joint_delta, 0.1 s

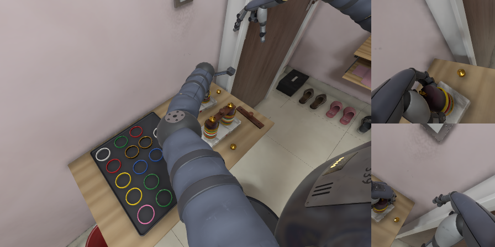R joints 61 69 -43 110 -114 82 -147, 540 -360 323, 0 0 -100, 100 0 0, 96, tips 15 -12 123, 24 105 124, 6 106 125, -10 40 66, -22 39 60. L joints 71 -15 -95 41 62 -42 34, 603 -214 75, -5 -7 -100, -82 58 0, 53, tips 15 -12 124, 24 -79 125, 6 -80 125, -10 -41 59, -22 -41 54. Torso joints 751. Base. Camera 209 222 645, 45 -35 -82, -65 -76 -3

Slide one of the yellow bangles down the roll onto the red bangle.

Rt500500500i500500500m499500500r500500500l501500500 L489495499483497511492485t501494499i500503500m500503499r500500500l501501501 B500500500
